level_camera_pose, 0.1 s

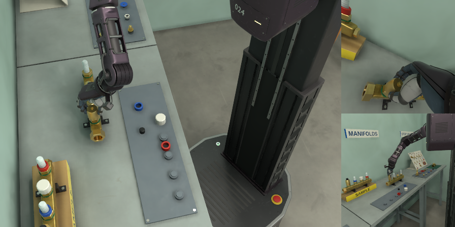R -232 1009 760, 1 100 0, -97 1 25, 28, tips 14 18 104, 20 59 105, 4 59 105, -9 35 47, -18 35 43. Base. Camera 1123, 0 80 60, 100 0 0
R442752440501600500403501525028t500500500i500500500m500500500r500500500l500500500 B500500500

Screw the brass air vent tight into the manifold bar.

R442752439501600500427500569013t504518495i499490498m500491497
